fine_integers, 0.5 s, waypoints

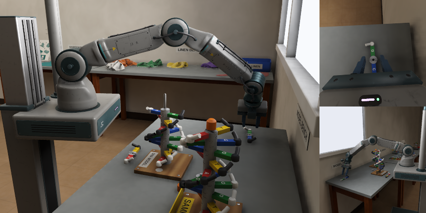R 741 180 840, 9 46 -88, 98 -18 1, 43. Base. Camera 489 -999 1253, -11 95 -28, 99 11 -1
74118,18025,83976,-21349,-17858,-5393,4265,0,0,0

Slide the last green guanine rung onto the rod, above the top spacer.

74171,17965,79723,-21339,-17850,-5390,4265,3,-1,-2
